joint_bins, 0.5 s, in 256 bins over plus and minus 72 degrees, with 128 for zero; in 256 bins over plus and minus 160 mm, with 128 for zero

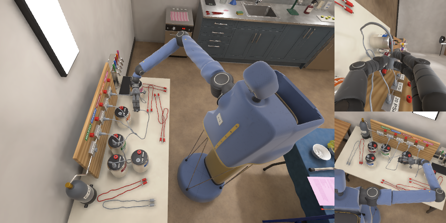R joints 70 88 -99 101 -25 57 43, 587 -482 307, 15 93 -34, 11 33 94, 9, tips 0 -15 176, 15 14 178, -15 19 178. Torso joints 818. Base. Camera 657 349 1460, -21 -53 -82, -95 29 6

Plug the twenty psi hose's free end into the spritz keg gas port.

111 129 121 130 202 112 203 0 128 128 128 128 128 128 128 128 128 128 128 128 128
